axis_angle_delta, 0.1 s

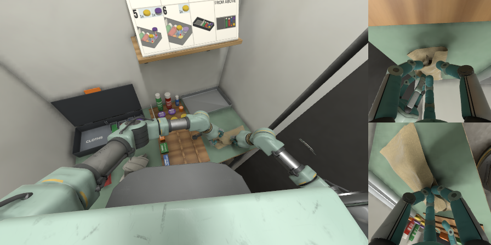R 427 -340 839, 46 12 -88, -62 76 -22, 0, tips 0 -4 148, 10 7 148, -5 5 148. L 440 -227 858, 7 -50 -87, 80 54 -25, 32, tips 0 24 147, 21 -12 147, -20 -12 147. Base. Head -5 55. Camera 97 -9 1531, 57 -5 -82, -9 -100 0

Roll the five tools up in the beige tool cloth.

right position: 0.1 0.0 0.0; gripper: 3.2; thumb: 0.0 2.6 -1.7; index: -3.0 -1.8 -2.4; middle: 2.8 -1.9 -2.5
left position: 0.0 0.0 0.0; gripper: 3.2; thumb: 0.0 0.0 0.0; index: 0.0 -0.1 0.1; middle: 0.0 0.0 0.0
base: 0.0 0.0 0.0
